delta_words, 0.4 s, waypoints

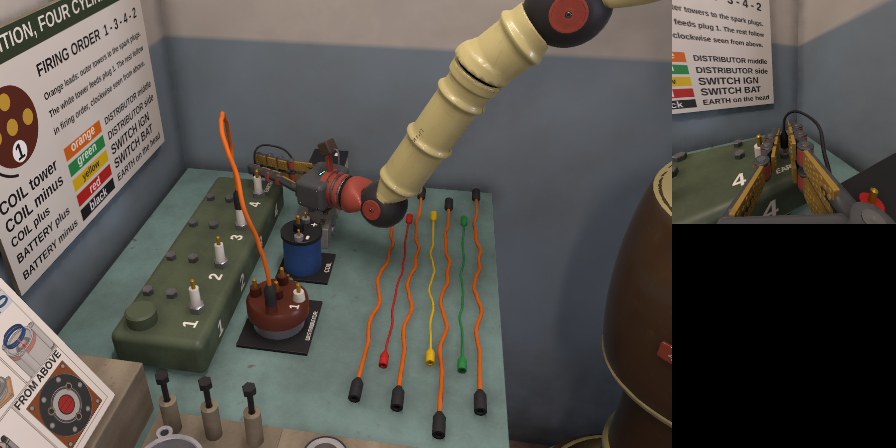R -148 567 1050, -82 6 58, 58 -2 82, 12. Base. Camera 1471, 0 55 83, 100 0 0

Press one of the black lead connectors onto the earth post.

R right 2 down 10 tipnear 3 tipright 3 close 4 B500500500
